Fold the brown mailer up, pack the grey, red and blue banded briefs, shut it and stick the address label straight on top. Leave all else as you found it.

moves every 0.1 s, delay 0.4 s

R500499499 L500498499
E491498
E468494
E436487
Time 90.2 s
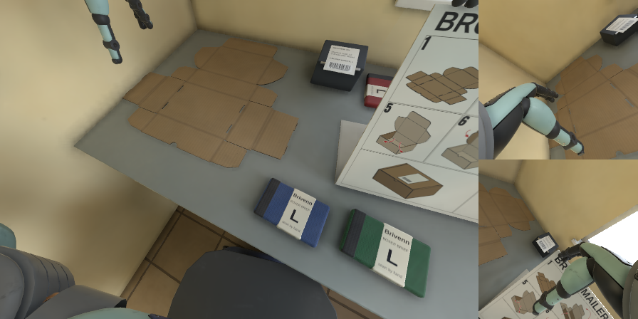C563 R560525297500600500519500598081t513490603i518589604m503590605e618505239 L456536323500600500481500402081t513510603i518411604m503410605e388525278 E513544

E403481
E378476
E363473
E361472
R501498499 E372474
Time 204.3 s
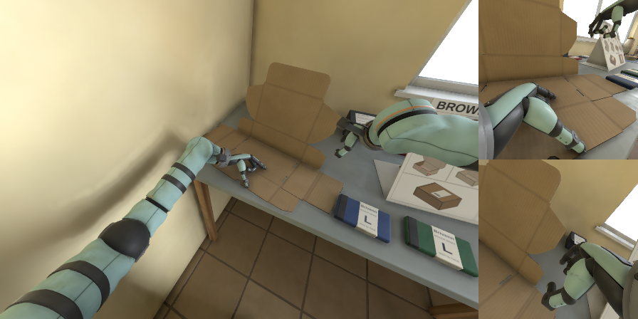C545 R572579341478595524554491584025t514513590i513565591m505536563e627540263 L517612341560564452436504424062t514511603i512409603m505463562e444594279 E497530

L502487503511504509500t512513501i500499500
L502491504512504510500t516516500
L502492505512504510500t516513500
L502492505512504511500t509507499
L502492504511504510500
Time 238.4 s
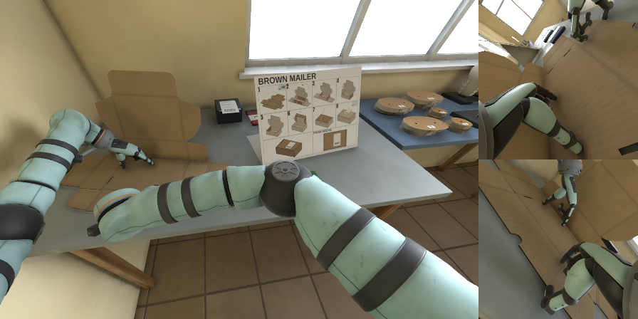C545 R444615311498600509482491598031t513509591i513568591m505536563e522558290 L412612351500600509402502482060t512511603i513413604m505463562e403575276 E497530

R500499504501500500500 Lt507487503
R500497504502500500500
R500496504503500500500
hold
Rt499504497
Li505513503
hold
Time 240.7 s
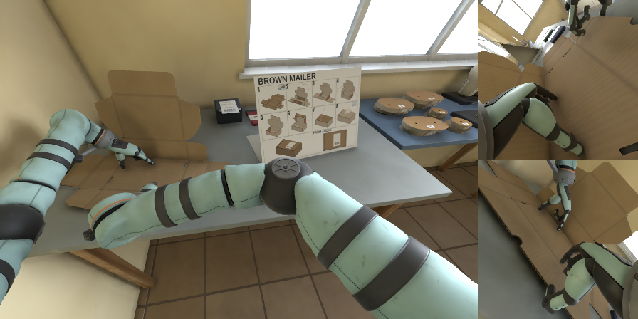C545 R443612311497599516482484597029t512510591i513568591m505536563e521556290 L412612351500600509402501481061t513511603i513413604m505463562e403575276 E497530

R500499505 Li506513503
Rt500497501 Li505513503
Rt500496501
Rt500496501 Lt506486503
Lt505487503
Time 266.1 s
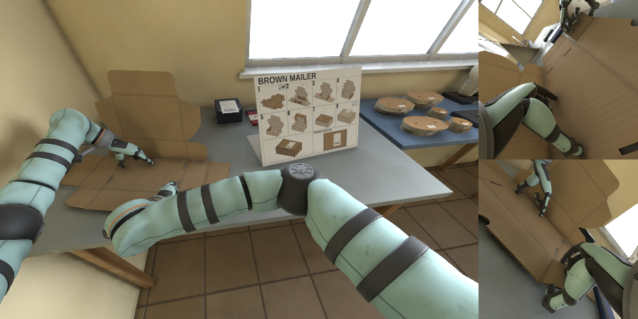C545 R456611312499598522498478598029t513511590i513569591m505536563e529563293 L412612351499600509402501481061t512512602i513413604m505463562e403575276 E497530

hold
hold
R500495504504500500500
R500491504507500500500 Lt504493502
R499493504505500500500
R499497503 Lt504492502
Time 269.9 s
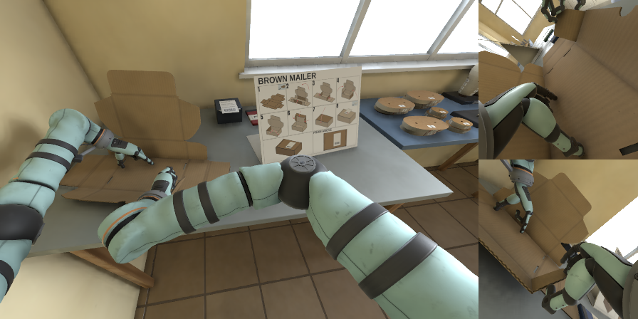C545 R456600317499590544498456590030t512511591i513569591m505537562e528558293 L412612351500600509402501481061t513512602i513413604m505463562e403575276 E497530

R487501503498495500500t509500500i500502500
R486501504499495501500t512500500m500500503
R485502503499495501500t514501500
R484502504498495501500t516502500 L499518498
R486503504498496501500t519503499 Lt505492502
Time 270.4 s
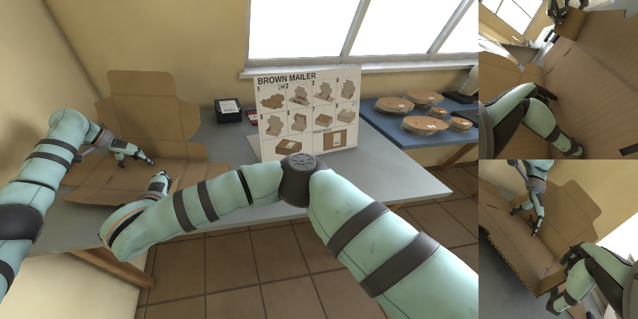C545 R451602316495592539487460591027t505512590i513566591m505537561e528557294 L412612351500600509402501481061t513512602i513414604m505463562e402575276 E497530

R491503504t520504499
Rt522504498
Rt523505498 Li506510502
Rm499500501 Lt507492502
R494503505t522505497
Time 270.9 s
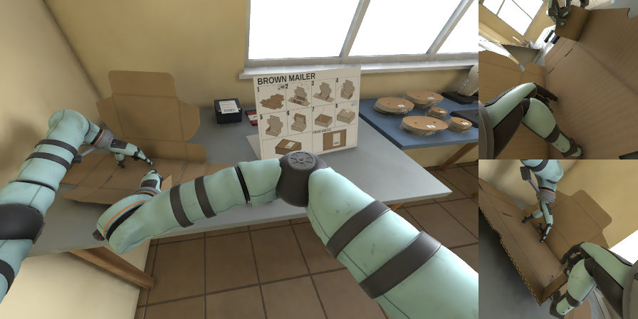C545 R446602316492593536477463590029t501510590i513567591m506536563e527556294 L411612351501600509402502481060t510512602i513416605m505463562e402575277 E497530

R494499510
R494495517498502501500t521505496
R493493522496502501500t521506496 Lt508493501
R493493523496502501500t521506495 Lt507494501
R493495523496502501500m500498498
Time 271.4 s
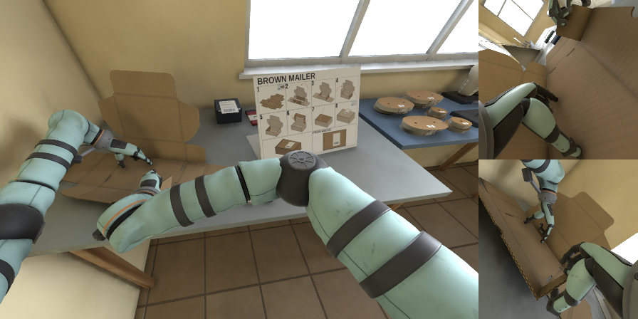C545 R446602316492593536476463590028t506511591i513567591m505537562e527556294 L411612351501600509402503482059t510512602i513417605m505463562e402575277 E497530

R493496523495502501500t522507494
R495499515t514505494m500498498
R499498505499502501500t503501497m500500499
R500499502t500498499 L499518497t505496500
Rt497496500 L499517497i504510502
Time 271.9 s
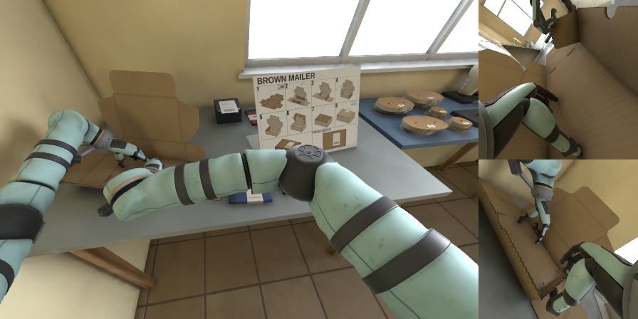C545 R446598325493595530475469592026t514513591i513567591m505538564e528553295 L411612351501600509402503482058t511511602i513418605m505463562e402575276 E497530

Rt496494501
Rt495493501 Li503510502
Rt495493501 L500516497
Rt495494500
Rt496495500 Lt505495501
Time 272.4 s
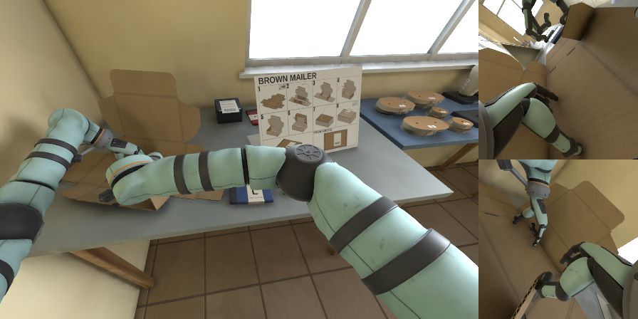C545 R446597328493596527477472593021t526518587i513567591m505537563e528553294 L412612351501600509402502482058t512510601i514416605m505463562e403575276 E497530

Rt498495499 Lt505495502i503510502
Rt497496499 Lt505494502
Rt496498499
Rt496499499
Rt497499498 Li502509502
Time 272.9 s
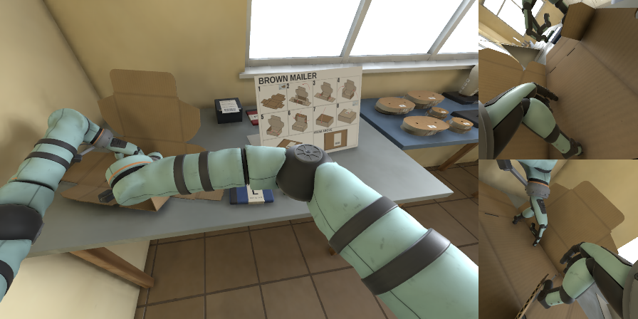C545 R446597328493596527477472593027t519512590i513567591m505537563e529553294 L412612351501600509402503482058t512510601i514416605m505463562e403575276 E497530

hold
Rt499500499
hold
Lt505495501
Rt500500499 Lt505496501
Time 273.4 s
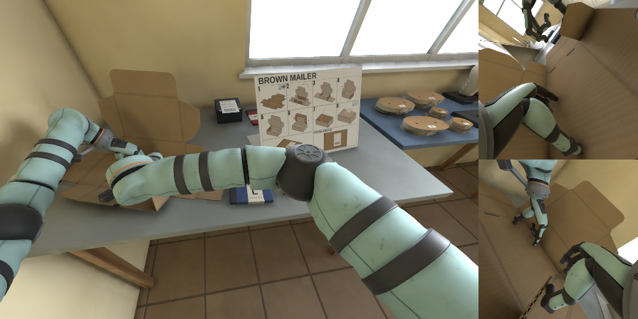C545 R446597328493596527477472593029t513510591i513567591m505537563e529553294 L412612351500600509402502482058t512510602i514417605m505463562e403575276 E497530

Lt505496500
Rt501500499 Lt505497500
Rt501500499
hold
Rt501500499
Lt505496501
hold
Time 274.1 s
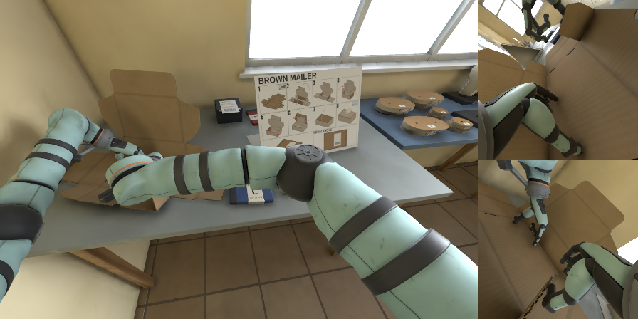C545 R446597328493596527477472593028t513511590i513567591m505537563e529553294 L412612351501600509402502482058t511510602i513417605m505463562e403575276 E497530

hold
Rt501499500 Lt505495501
hold
hold
hold
Li502509502
hold
Lt506494502
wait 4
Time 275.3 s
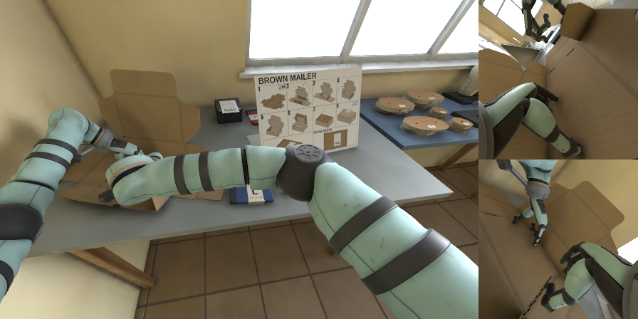C545 R446597328493596527477472593027t514512590i513567591m505537563e528553294 L412612351501600509402502482058t511510602i513417606m505463562e403575276 E497530

hold
Lt505495500i502508501
Lt505496500
hold
hold
Li502509502
Li502510502
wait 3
Rt499500500
hold
hold
Lt505495501
hold
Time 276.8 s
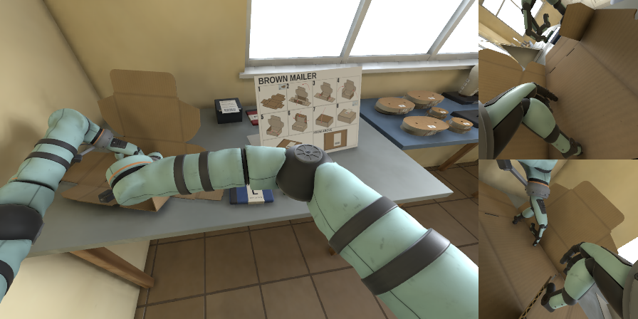C545 R446597328493596527477472593027t514512590i513567591m505537563e528553294 L412612351501600509402502482058t511510602i513416605m505463562e403575276 E497530

Rt501500500
Lt506494502
hold
hold
Rt502500500
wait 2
Lt506495501
hold
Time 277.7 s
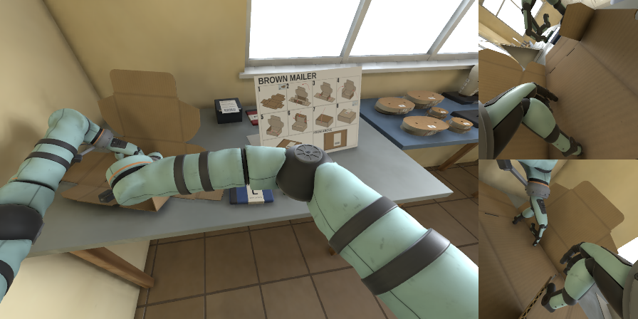C545 R446597328493596527477472593027t513512590i513567591m505537563e528553294 L412612351501600509402502482058t511510602i513417605m505463562e403575276 E497530

Lt505496500
hold
hold
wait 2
Li503509502
hold
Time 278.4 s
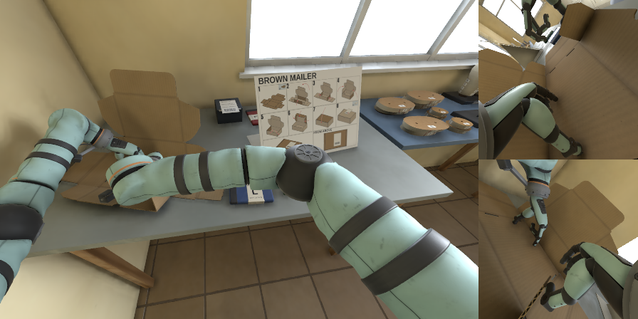C545 R446597328493596527477472593027t515512590i513567591m505537563e528553294 L412612351501600509402502482058t511510602i513417605m505463562e403575276 E497530

hold
hold
Lt506495501
hold
hold
Lt505494502
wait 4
Li502509502
hold
R500497500 Lt505495501
R501489498e501490501 Lt505496500
R503482496500501499500
R506481493 Lt505497500
R506483491
R500486489t498500500
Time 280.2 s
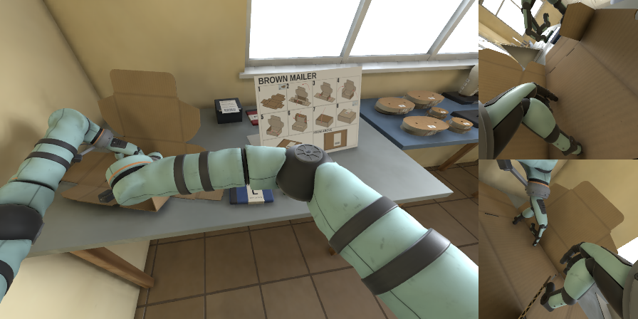C545 R446597328493596527477472593027t515512590i513567591m505537563e529553294 L412612351500600509402502482058t511510602i513417605m505463562e403575276 E497530

R496489490 Lt506496501
R496494495
hold
R500500501 Lt506495501
hold
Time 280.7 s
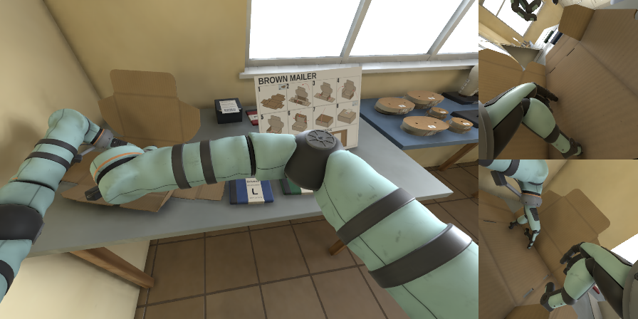C545 R448587323494596527478472593027t515512590i513567591m505537563e530546295 L412612351501600509402502482058t511510602i513417605m505463562e403575276 E497530

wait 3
R503511503
R507522505 Lt506494502
R509526507499500501500
R510525506
R513523502 L499517498
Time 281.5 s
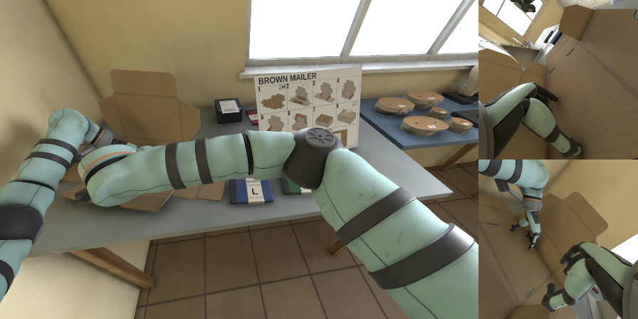C545 R447586321494596527478472593027t513512590i513567591m505537563e529545294 L412612351501600509402502482058t511510602i513417605m505463562e403575276 E497530

R516520497
R517519495e515506505
R517520495 Lt506495501
R514521495
R510521495 Lt506496500
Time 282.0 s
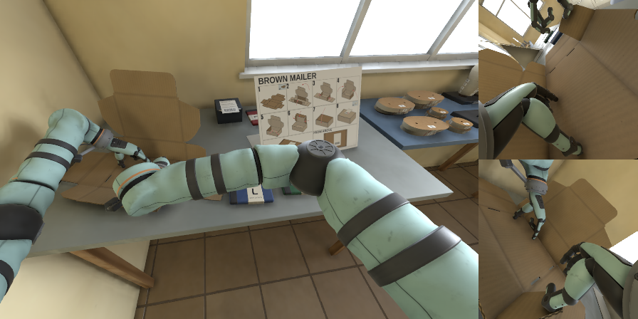C545 R452599323493596527478473594027t513512590i513567591m505537563e534553296 L412612351501600509402502482058t511510602i513417605m505463562e403575276 E497530

R505514497
Lt506497500
hold
hold
Rt501500500
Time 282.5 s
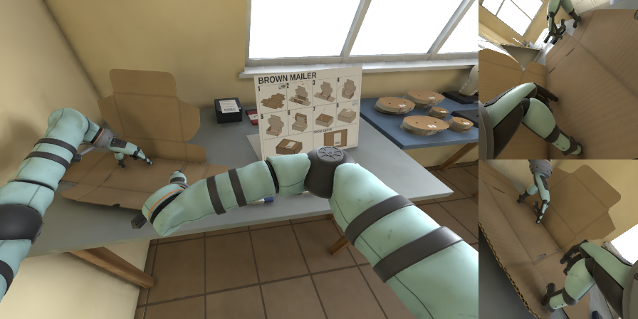C545 R461609320493596527478472594027t513512590i513567591m505537563e541558298 L412612351500600509402502482058t511510602i513417605m505463562e403575276 E497530

Lt506496501
hold
R500501501t500499500 Li503509502
R500503501 Lt506495501
R500505502501499499500
hold
R499502501500500500500
R499501501
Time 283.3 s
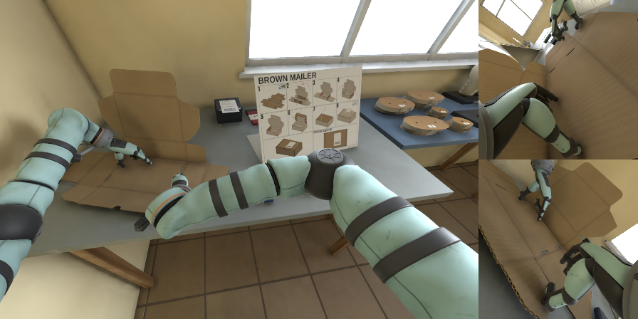C545 R461611320493596526478473594027t514512590i513567591m505537563e541559298 L412612351501600509402502482058t511510602i513417605m505463562e403575276 E497530

hold
hold
Lt506495502
Lt506494502
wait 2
Rt500501500
Lt506495501
hold
Rt499500500 Lt506496500
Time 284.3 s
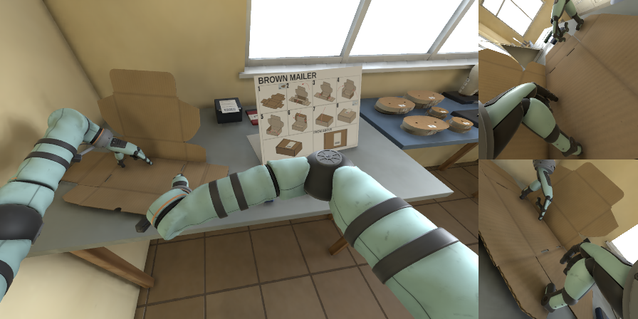C545 R461612320494596527477472593028t514511590i513567591m505537563e541559298 L412612351500600509402502482058t511510602i513417605m505463562e403575276 E497530

Li503508501
Lt506497500
hold
Li503509502
Li503510502
Lt506496501
hold
Lt506495501
hold
hold
Rt500500501
hold
Lt506494501
Lt506494502
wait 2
Rt499500499
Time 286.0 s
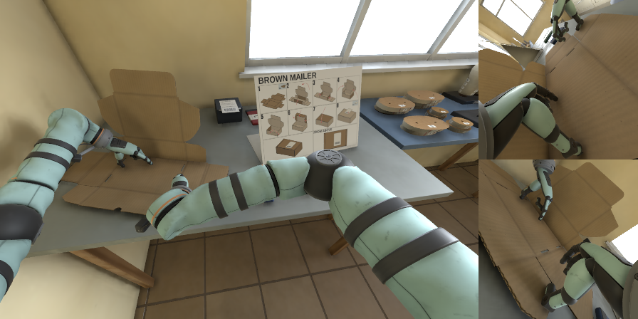C545 R461611320494596527477473593027t514512591i513567591m505537563e541559298 L412612351501600509402502482058t511510602i513417605m505463562e403575276 E497530

hold
hold
hold
hold
Lt505495500i502510502
Lt505496500
Rt501500500
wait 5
Rt501499500
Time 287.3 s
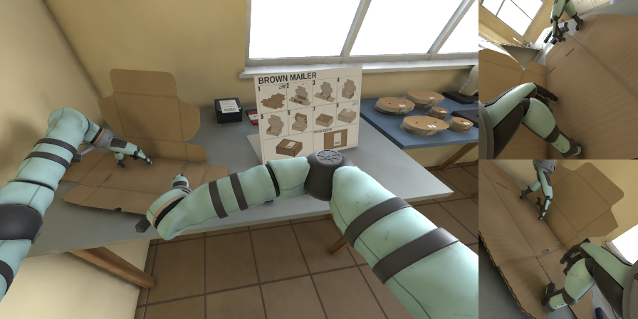C545 R461611320494596527477472593027t514512590i513567591m505537563e541559298 L412612351501600509402502482058t511510602i513416605m505463562e403575276 E497530

Lt506495501
hold
R496493500
R489479498t501500500 Li503510502
R482473495500501500500
R476475491t499500500e478485494 Lt506494502
R472483486500502500500
R470492481500503500500
R471502478500503500500t499500500
R475512477500503500500e469501483
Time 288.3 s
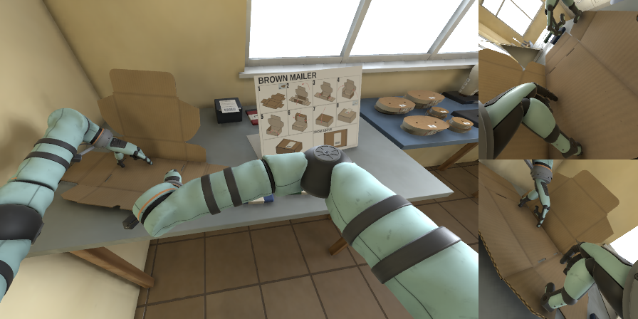C545 R456603318494596527478472594028t515512590i513567591m505537563e535554296 L412612351501600509402502482058t511510602i513416605m505463562e403575276 E497530

R483512482e478499487
R492506492
Lt505495500
Lt505496500
hold
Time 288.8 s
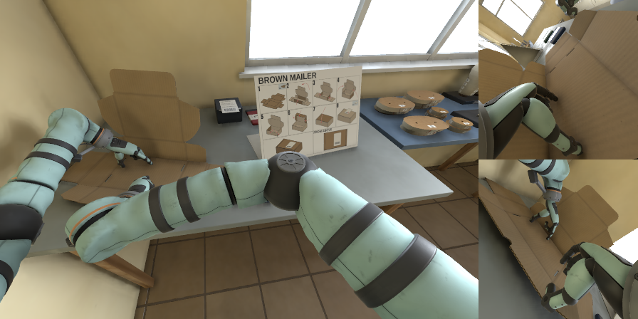C545 R442602307495596527483472595028t513512590i513567591m505537563e520554289 L412612351500600509402502482058t511510602i513416605m505463562e403575276 E497530

R500500501
hold
hold
Li502510502
hold
hold
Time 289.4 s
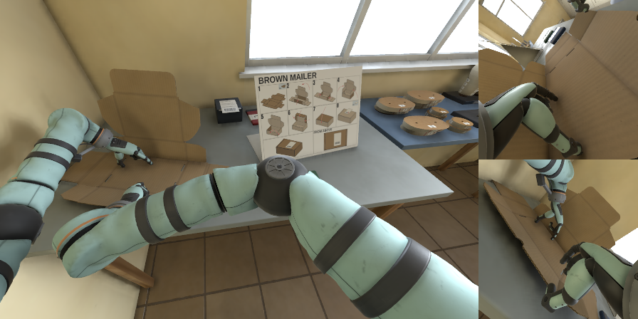C545 R441603305495596527483472595028t513512590i513567591m505537563e518554288 L412612351501600509402502482058t511510602i513416605m505463562e403575276 E497530

hold
hold
Lt506495501
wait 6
Lt506494502
hold
hold
hold
hold
hold
Lt506495501
hold
R500503501 Lt506496500
R500512502e498500499
R500518503t500499500i500501500 Lt506497500
R500518505
R501514509
R502508516 Li503510502
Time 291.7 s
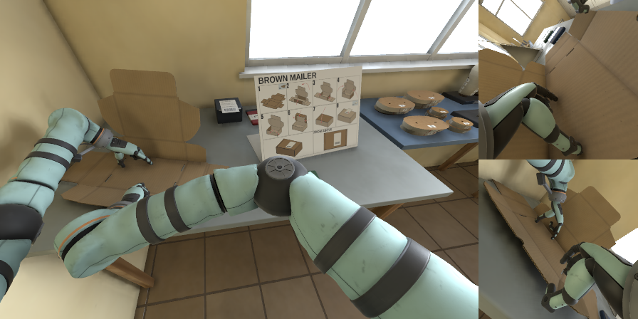C545 R441605305495596527483472595028t513512590i513567591m505537563e518554288 L412612351500600509402502482058t511510602i513416605m505463562e403575276 E497530

R502504517e505508502 Lt506496501
R501501510e508522501
Re509536498
Re507541494 Lt505495501
R500501501500500500500e505540489
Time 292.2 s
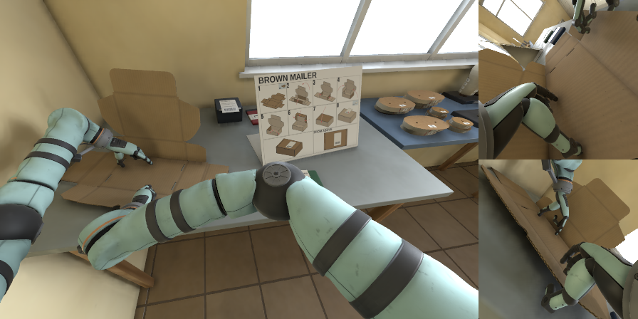C545 R441612310495596527483472595029t513511591i513568591m505537563e518557288 L412612351501600509402502482058t511510602i513416605m505463562e403575276 E497530

R500500501t500501500e503536487
R500493503502500500500t500503500i500497500m501500499e501515494 Li502510502
R499485505505500501500t500501500i500499500m501500500e500493503
R497482508505500501500e498480507
R495483511504500501500e496476507 Lt505495501
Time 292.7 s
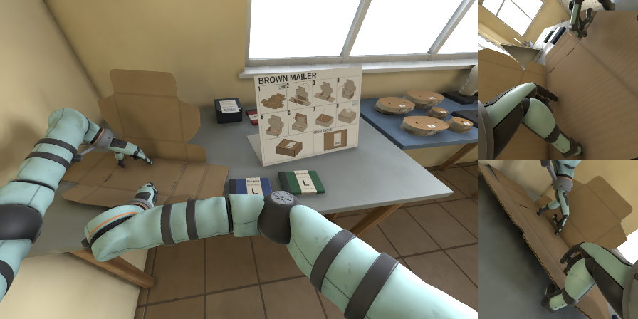C545 R441612311495596526483473595029t513511591i513568591m505537563e522574285 L412612351501600509402502482058t511510602i513416605m505463562e403575276 E497530

R493485515e495474506
R492486518499500500500e493473504 Lt506494502
R492488519e492476502
R492490519497500499500e492486498
R493493520496500499500
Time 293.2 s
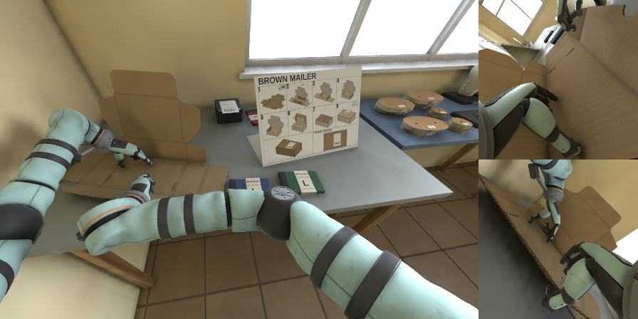C545 R440604315494594533483466593028t513511591i513567591m506537562e521572286 L412612351500600509402502482058t511510602i513416605m505463562e403575276 E497530

R496497515
Rt499502499 Lt506495501
hold
Rt500503499
Rt500503499 Lt506496500
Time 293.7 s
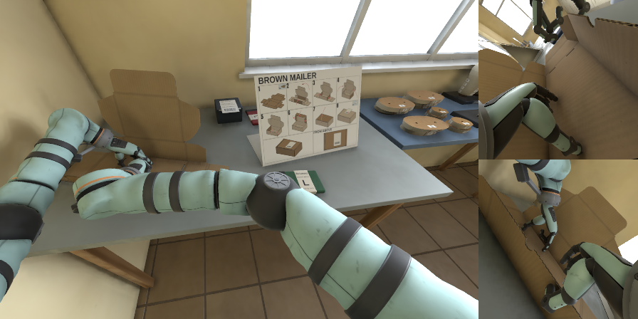C545 R436599325495596529483470594028t513511591i513567591m506537562e517561286 L412612351500600509402502482058t511510602i513416605m505463562e403575276 E497530

R499500502499500500500 Lt506497500
Li503510502
hold
Rt499502499
hold
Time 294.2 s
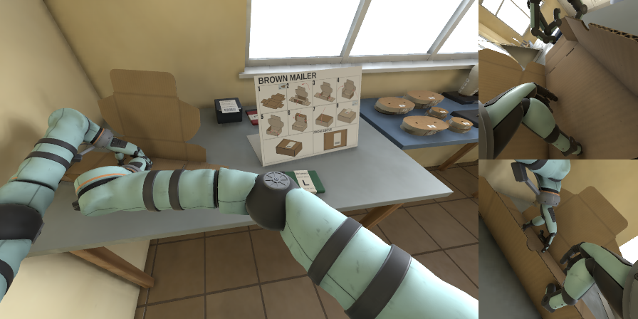C545 R436599325495596529483470594027t513512591i513567591m506537562e517561286 L412612351500600509402502482058t511510602i513416605m505463562e403575276 E497530

hold
Lt506496501
hold
hold
hold
Lt506495501
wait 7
Rt500501498
hold
Rt500501499
Rt500500499
hold
hold
hold
hold
hold
hold
Lt506495501
hold
Rt500499500
hold
hold
hold
Lt506494501
hold
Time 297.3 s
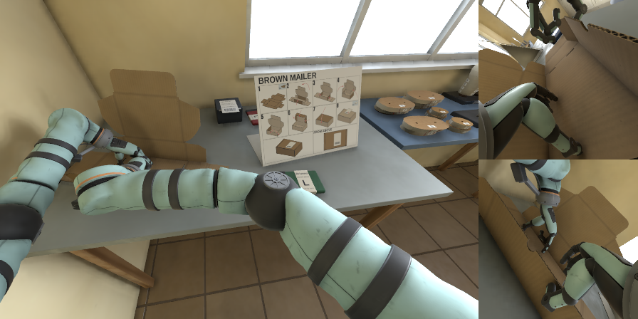C545 R435599325495596529483471594027t514512590i513567591m506537562e516561286 L412612351500600509402502482058t511510602i513416605m505463562e403575276 E497530

Rt501501499
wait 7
R504501502498497500500
R508501503496495499500e514495510
R508502508495496499500e510491508 Lt506495501
R504502511495498499500e504492504
R502501509e501496501
Rt498501499
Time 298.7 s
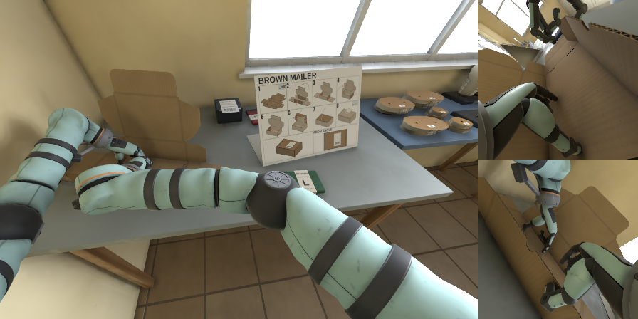C545 R436599325494596528481472594027t515512590i513567591m506537562e518561287 L412612351500600509402502482058t511510602i513416605m505463562e403575276 E497530

hold
hold
hold
R501502505499500500500t497501499
R500502509498500499500e498495499
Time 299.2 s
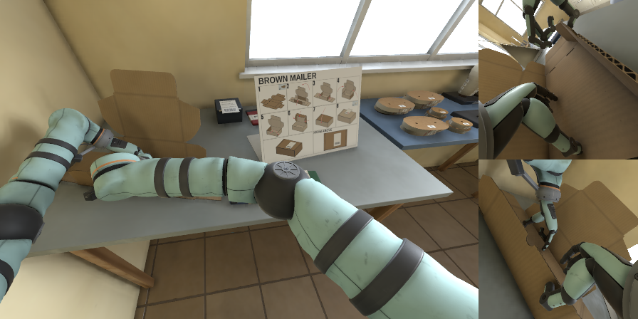C545 R438599328495597522477477595027t516512590i513567591m506537562e520558289 L412612351500600509402502482058t512510602i513416605m505463562e403575276 E497530

R500503511498500499500e496493499
R501503513t497501499e497495499 Lt506496501
R501505514498500499500e496496498 L500517499
R501505513t498502499e496497498
R501505510e498500499
hold
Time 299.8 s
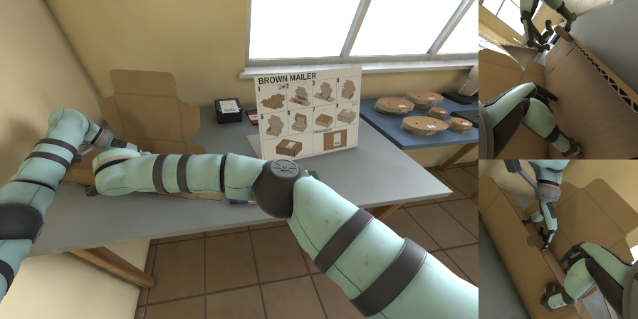C545 R438599330495598520477479595028t515511590i513567591m506537562e519556289 L412612351501600509402502482058t511510602i512416605m505463562e403575276 E497530

Li505510502
Rt499504499 Lt507497500
hold
hold
Li506510503
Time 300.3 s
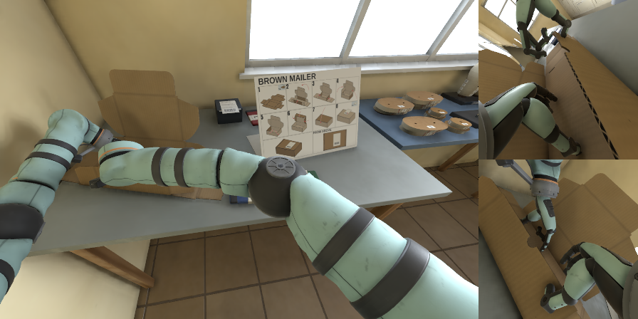C545 R437599334496598518477481596029t514510591i513567591m506537562e517554288 L412612351502600510402504482058t510509602i512416605m505463562e403575277 E497530

R501505506500501500500t499505498
R502506507500500500500 Lt507496501
R503508509e501499501
R504508510499499499500t499504499e501498501
R504509510e501499501 Li506511502
R503509509 Lt507496501
Lt506495502i504508501
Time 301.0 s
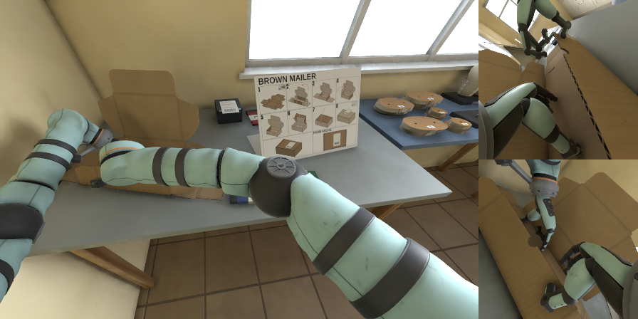C545 R438600334496598518477482596027t515512590i513567591m506537562e518554288 L412612351502599510402504482058t510509601i512416605m505463562e403575277 E497530

Rt498501500
Rt498500500
R501502501t498500500 L500517498
R501503502t497499500
R501504503499499500500 Li502508502
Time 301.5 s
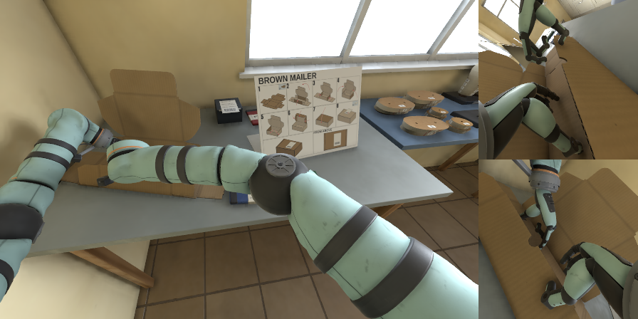C545 R439601336496598517476483596025t515514590i513567591m506537562e518552288 L412612351501600509402503482056t513510602i516418606m505463562e403575276 E497530

R501505504e500498500 Lt504497500
R502506505t499499500e499496500 Li501508502
R502505504e500498500 Li501508501
R501504503
Rt500499500 Li501507501
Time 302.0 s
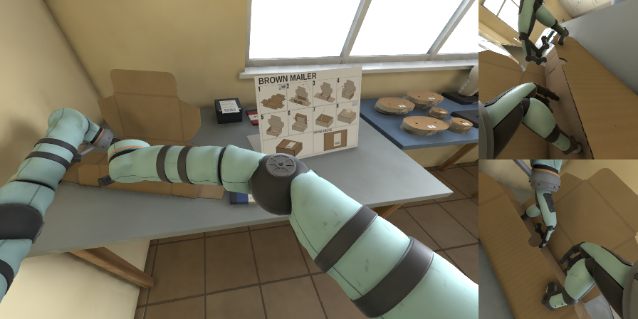C545 R439602336496599517476483595026t513513590i513567591m506537562e518553288 L412612351501600509402503482056t512509603i516418606m505463562e403575276 E497530

Li500507501
hold
Rt501499500 Li499507501
R500504502
R501506504
R500507505t501500500
R500507505 Li500508501
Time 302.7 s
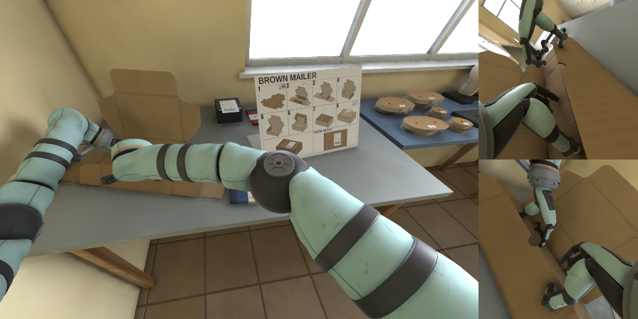C545 R439602337496599517476483595027t513512590i513567591m506537562e518551288 L412612351501600509402503482056t511509602i515418606m505463562e403575276 E497530

hold
Li500508501
hold
Li499508501
hold
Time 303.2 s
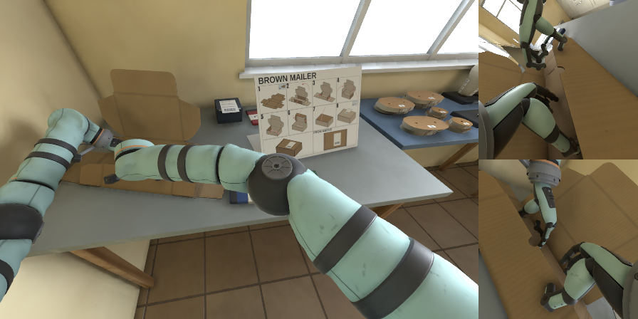C545 R439604339496599516475483595028t515511590i513567591m506537562e517552287 L412612351501600509402503483056t511509602i514418606m505463562e403575276 E497530

hold
L499516500
hold
R500506503 L499517500
R502508505t500501500
R502508505
hold
Rt498501500
L499518501
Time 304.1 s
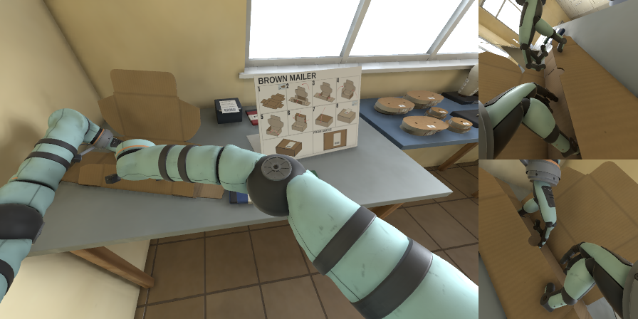C545 R439604339496599516475483595028t515511590i513567591m506537562e517552288 L412612351501600509401503483056t511509602i513418605m505463562e403575277 E497530

Rt497501500
hold
Rt497501500
Rt496501500
hold
Rt496501500
Rt495501500 Li501508502
hold
Rt494500500
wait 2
Rt494501500
